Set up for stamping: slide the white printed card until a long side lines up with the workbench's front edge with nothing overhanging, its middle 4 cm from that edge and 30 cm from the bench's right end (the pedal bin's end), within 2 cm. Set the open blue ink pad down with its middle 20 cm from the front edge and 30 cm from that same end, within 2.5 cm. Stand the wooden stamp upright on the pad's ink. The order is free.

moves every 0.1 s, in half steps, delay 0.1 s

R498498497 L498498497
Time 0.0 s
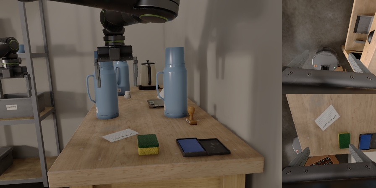C511 R477528437500600500600500504110e506473369 L360542491500600500600500505110e335507424

R497504500500504500500
R498516504500510500496
R499532513500522500500
R497550520500534500493
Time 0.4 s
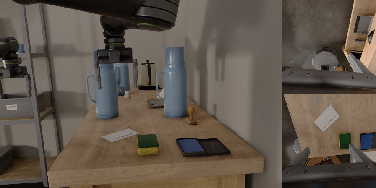C511 R477531438500600499600500499108e505477370 L360542491500600500600500505110e335507424

R495568528502542499500
R494578533502548499497
R494584533500552500500
R494584533499554498496
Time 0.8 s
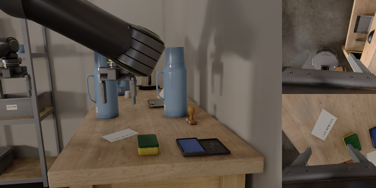C511 R477549446499600500592500461100e492505375 L360542491500600500600500505110e335507424

R495584535500552497500
R495580535502550499500
R496568529502544499500
R498552521502534499500
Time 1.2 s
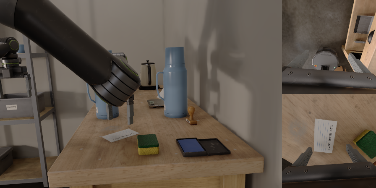C511 R476566453500600499573500432096e482517379 L360542491500600500600500505110e335507424

R498534514502522499500
R497520507502514499497
R497508502502508499497
R500500500502502499497
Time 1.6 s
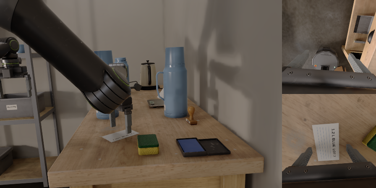C511 R476573456500600500561500421096e476522382 L360542491500600500600500505110e335507424

R499498498500500500497
R499498498500500500497
hold
hold
hold
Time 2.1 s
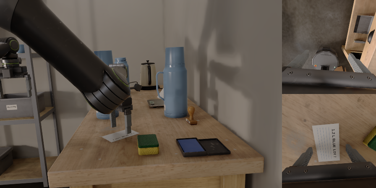C511 R476573456500600500561500421093e476522383 L360542491500600500600500505110e335507424

hold
R498496497
R497494495
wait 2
R499498498500500500497
R499500498
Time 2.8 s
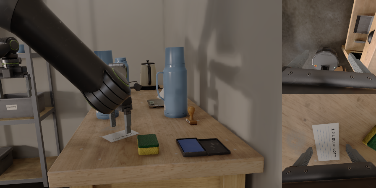C511 R476573456500600500561500421093e476521382 L360542491500600500600500505110e335507424

R497504500
R497508500
R498508501
R498508501
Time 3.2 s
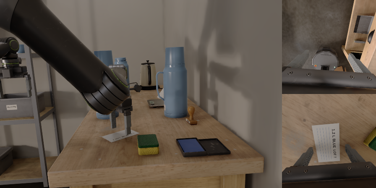C511 R476575456500600500561500421090e475522383 L360542491500600500600500505110e335507424

R496508501
R496508501
R497508500
R499510498
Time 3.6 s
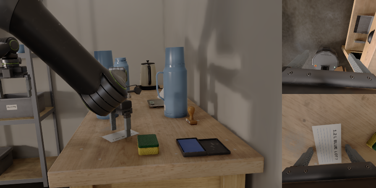C511 R475577457500600500561500421090e474523383 L360542491500600500600500505110e335507424

R499510498
R499508498
R499508498
R498506497
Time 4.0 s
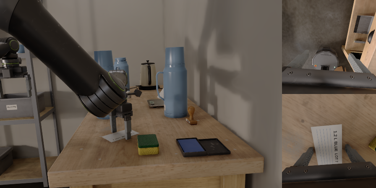C511 R475579457500600500561500421090e473524383 L360542491500600500600500505110e335507424

R498498497
hold
hold
hold
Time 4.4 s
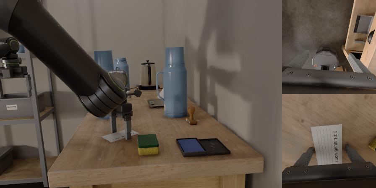C511 R475579457500600500561500421090e473524383 L360542491500600500600500505110e335507424

hold
hold
R498498497500500500483
hold
R499496498
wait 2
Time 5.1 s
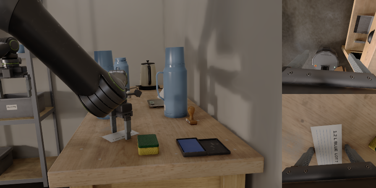C511 R475579457500600500561500421080e473524383 L360542491500600500600500505110e335507424

hold
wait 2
R492498499500496500500
R486498500500492500500
R478498503500486500500
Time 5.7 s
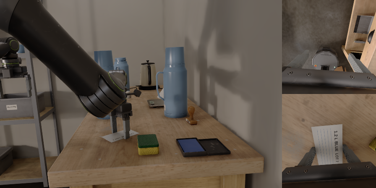C511 R474579457500600499563500423076e472524384 L360542491500600500600500505110e335507424

R470498506502480499500
R462498509502472499500
R454498511500468500500
R452498512500466500500
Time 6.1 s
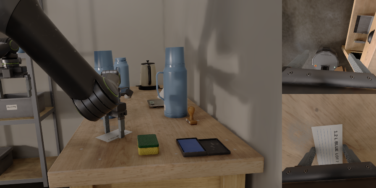C511 R466579459500600500578500437076e467527386 L360542491500600500600500505110e335507424

R452498512500464500500
R449498511500464500500
R449498511500466500500
R449498511500466500500
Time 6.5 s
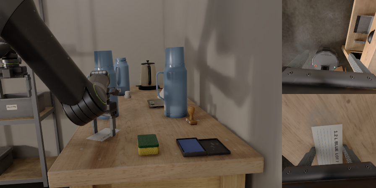C511 R456579462500600500592500460076e458531389 L360542491500600500600500505110e335507424

R450498513500466500500
R452498512500466500500
R452496512500466500500
R455498509500468500500
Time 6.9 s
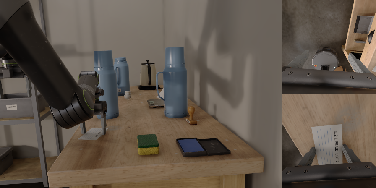C511 R445579466500600500599500486076e449534393 L360542491500600500600500505110e335507424

R461498508500472500500
R472498505500480500500
R482498503500488500500
R488498501500492500500
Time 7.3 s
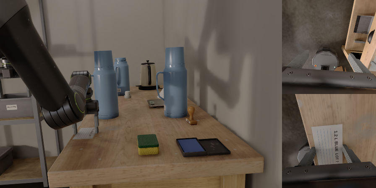C511 R439579467500600499600500501075e445535395 L360542491500600500600500505110e335507424

R491498501
R494498499502498499500
hold
hold
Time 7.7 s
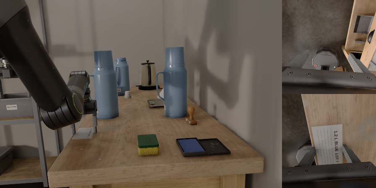C511 R438579468501600500600499505075e443535395 L360542491500600500600500505110e335507424

hold
R499498498500500500513
hold
hold
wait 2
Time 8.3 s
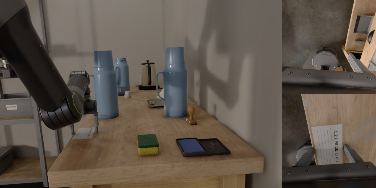C511 R438579468500600500600500505088e443535395 L360542491500600500600500505110e335507424

hold
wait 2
R499472496
R505446494
R529434482
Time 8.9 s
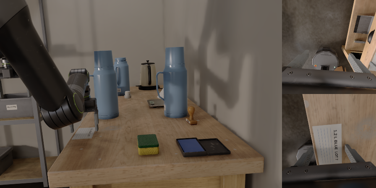C511 R439574467501600500600499504088e445534396 L360542491500600500600500505110e335507424

R554436469
R578458458
R590484451500500500503
R595498451
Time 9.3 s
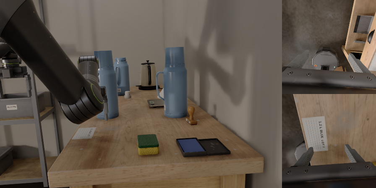C511 R452565460501600500600499505088e458530392 L360542491500600500600500505110e335507424

R595500451
R594500449
R594500449500500500503
R595500448
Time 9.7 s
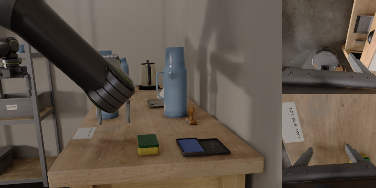C511 R476565448500600500600500505092e483516376 L360542491500600500600500505110e335507424

R595500448
R596500449
R595500451500498500500
R594500449
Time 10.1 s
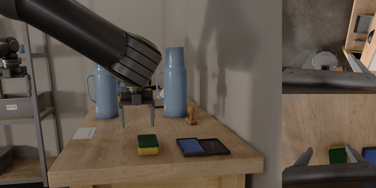C511 R498566437500600500600500505092e496501365 L360542491500600500600500505110e335507424

R594500449500500500503
R594500449
R594500449
R594500449
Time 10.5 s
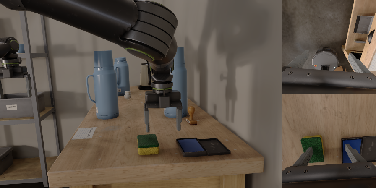C511 R519566427500600499600501505095e502488359 L360542491500600500600500505110e335507424

R589500452
R567502463
R540506477
R516504489
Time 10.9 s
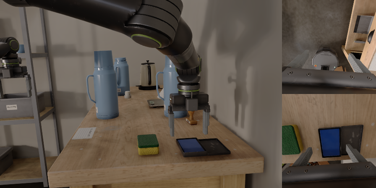C511 R535567419500600500600501505095e503485358 L360542491500600500600500505110e335507424

hold
hold
hold
hold
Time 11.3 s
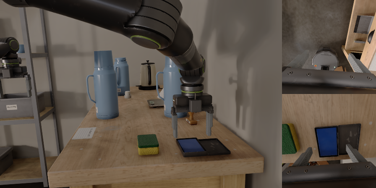C511 R536568419500600499600500505095e503485358 L360542491500600500600500505110e335507424

hold
hold
R495496496
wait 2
R499498498
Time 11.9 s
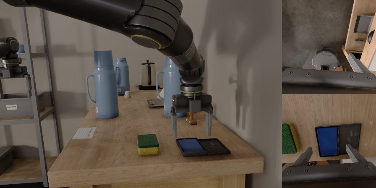C511 R535568418500600499600500505095e503485358 L360542491500600500600500505110e335507424

R499510498
R497530500
R497542502502502499497
R497542502
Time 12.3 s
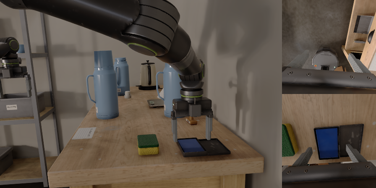C511 R535574419500600500600500505095e501491360 L360542491500600500600500505110e335507424

R497528500
R497510500
R496500498500500500500
R498496497
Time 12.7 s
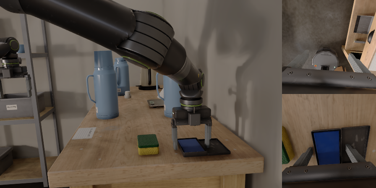C511 R535578419500600500600500504092e499495361 L360542491500600500600500505110e335507424

R498496497500500500478
hold
hold
hold
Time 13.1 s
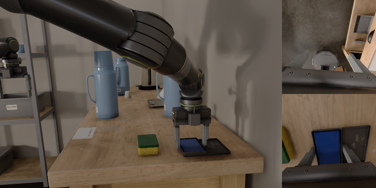C511 R535578419500600500600500504075e499495361 L360542491500600500600500505110e335507424

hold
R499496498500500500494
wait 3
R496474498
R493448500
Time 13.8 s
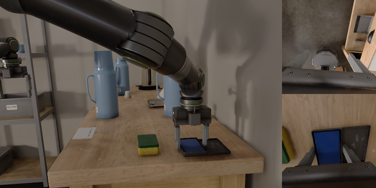C511 R535577419499600500600501504075e500493361 L360542491500600500600500505110e335507424

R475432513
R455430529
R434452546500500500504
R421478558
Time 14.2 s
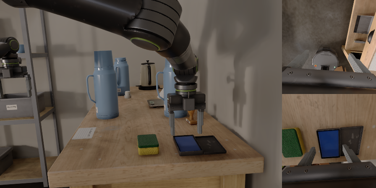C511 R528564424500600500600500505076e503485360 L360542490500600500600500505110e335507424

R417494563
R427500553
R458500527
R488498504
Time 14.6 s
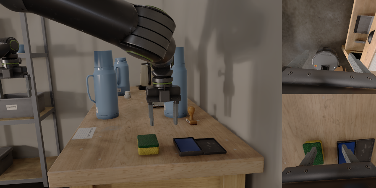C511 R512563437500600500600500504070e499494366 L360543491500600500600500505110e335507424

hold
R501498494500500500504
R511500488
R524504476500500500510
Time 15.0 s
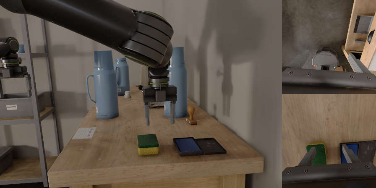C511 R513563437500600499600500504074e500493366 L360542490500600500600500505110e335507424

R546510458
R563514444502500499509
R566514441
R558510447502500499503
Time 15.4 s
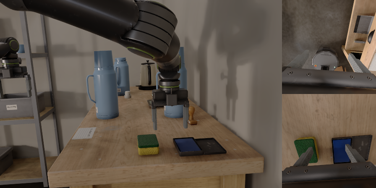C511 R522566429500600500600500504093e502489361 L360542491500600500600500505110e335507424

R540506462
R524504478500500500500
R509500489
R501498494
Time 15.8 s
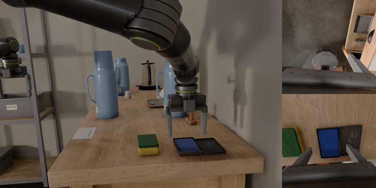C511 R532568421500600500600500504096e503486358 L360542490500600500600500505110e335507424

hold
hold
R498518497500500500497
R497540500500500500496
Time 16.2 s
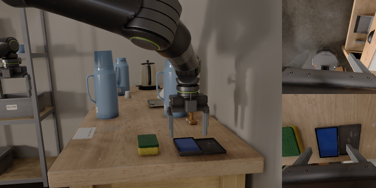C511 R533570420500600500600500504096e502488359 L360542491500600500600500505110e335507424

R496544501
R497536500
R498520497
hold
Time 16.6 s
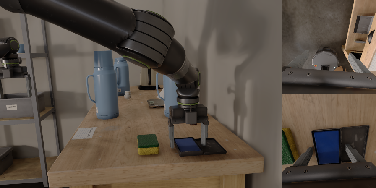C511 R533578421499600500600501504092e499495361 L360542491500600500600500505110e335507424

hold
R499496498500500500478
hold
hold
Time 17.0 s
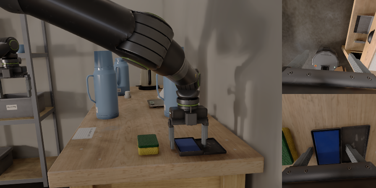C511 R533578421500600500600500504092e499495361 L360542491500600500600500505110e335507424

hold
hold
hold
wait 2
R498474497
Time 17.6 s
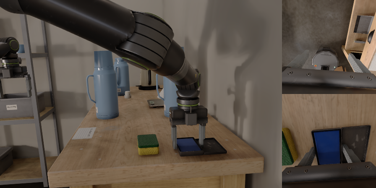C511 R533578421499600500600501504075e499495361 L360542491500600500600500505110e335507424

R493450500
R478432513
R459430529
R438450544
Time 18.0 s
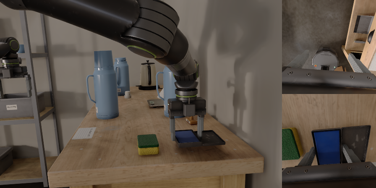C511 R530567423500600500600500504075e503486359 L360542490500600500600500505110e335507424

R424476556
R418494560
R418498560
R418500560
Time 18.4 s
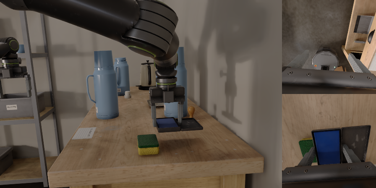C511 R515563434500600500600500504075e501491364 L360542491500600500600500505110e335507424

R419500559
R419500559
R418500560
R418500560
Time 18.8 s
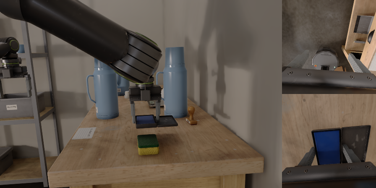C511 R496564449500600500600500504075e490508378 L360542491500600500600500505110e335507424

R418502560
R421506558
R426514554
R441532541
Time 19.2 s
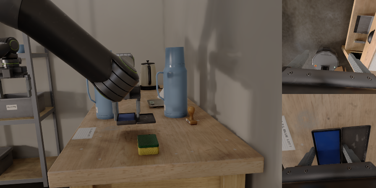C511 R478565463500600500600500504075e475519392 L360542491500600500600500505110e335507424

R458550527
R478552513
R492544503502500499515
R499524498
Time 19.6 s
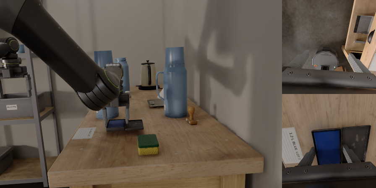C511 R470576469500600500600500504075e467524396 L360542491500600500600500505110e335507424

hold
hold
hold
hold
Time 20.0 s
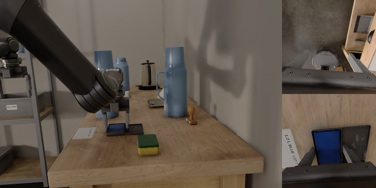C511 R471578469500600500600500504079e466524395 L360542491500600500600500505110e335507424

hold
hold
hold
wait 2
R499474496
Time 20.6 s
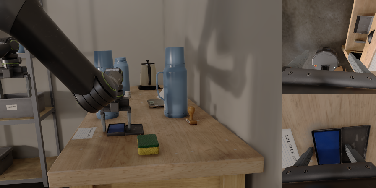C511 R471578469500600500600500504090e466524395 L360542491500600500600500505110e335507424

R505450497502502499496
R531440503509510496500
R559440507517520493491
R583456510525528490500
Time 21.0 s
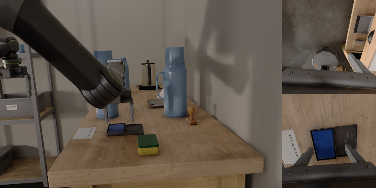C511 R478566470503600507600497496090e474519393 L360542491500600500600500505110e335507424

R598476512531532488486
R606484511532534487500
R607482513532534487495
R607482513532534487500
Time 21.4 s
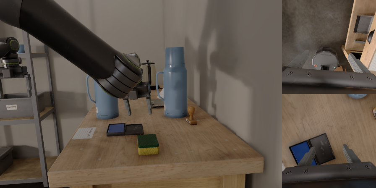C511 R501562473517595527595492470071e485511385 L360542491500600500600500505110e335507424

R606482511531534485495
R607482510531534485500
R606482509532534487495
R603482508532534487500
